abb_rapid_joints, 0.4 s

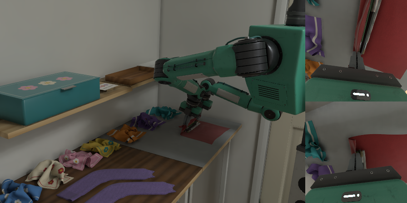R joints 26 11 -21 84 19 -91 -89, 655 -186 47, 23 8 -97, -91 -33 -25, 2. L joints 75 5 -111 76 64 -68 12, 606 -34 47, 23 9 -97, -91 -33 -24, 2. Torso joints 739. Base. Camera -526 1200 689, 72 -63 -30, -65 -76 3
T_ROB_R: MoveAbsJ [26.2,11.1,-21.3,84.4,18.7,-90.7,-89.4], vmax, fine, tool0;
T_ROB_R: g_MoveTo 1.9;
T_ROB_L: MoveAbsJ [75.1,5.3,-110.9,76.4,64.3,-67.7,12.0], vmax, fine, tool0;
T_ROB_L: g_MoveTo 2.2;
Set_torso [738.8];
Set_base [0.0,0.0,0.0];

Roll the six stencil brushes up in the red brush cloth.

T_ROB_R: MoveAbsJ [21.0,12.8,-20.0,90.1,18.6,-83.5,-89.4], vmax, fine, tool0;
T_ROB_R: g_MoveTo 0.0;
T_ROB_L: MoveAbsJ [75.6,3.7,-114.5,80.1,55.8,-69.9,21.3], vmax, fine, tool0;
T_ROB_L: g_MoveTo 0.0;
Set_base [0.0,-0.1,0.0];
